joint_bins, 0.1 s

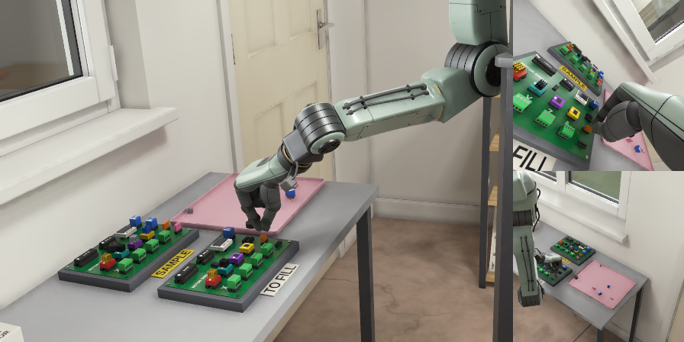R joints -74 -11 99 -44 -73 60, 315 308 65, 19 -15 -97, 94 31 13, 0, tips 18 52 148, 22 63 150, 8 54 76, -13 52 67. Torso joints 770. Camera -623 1045 576, 75 -58 -32, -64 -77 -9

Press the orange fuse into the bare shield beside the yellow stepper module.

138 127 130 131 134 119 0 127 114 133 126 142 134 128 128 130 128 128 131 128
